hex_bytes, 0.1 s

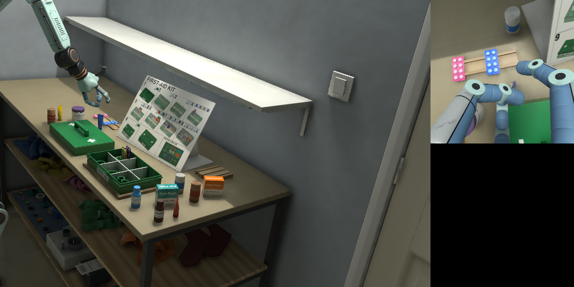R -415 643 1926, 51 76 39, 6 42 -90, 38, tips 0 21 119, 26 15 146, -26 15 147. Base. Camera 779, 5 38 93, 99 -14 0

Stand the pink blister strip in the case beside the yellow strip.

71570F84F7AF7DDA11BAA800800800800800800800800800800800800
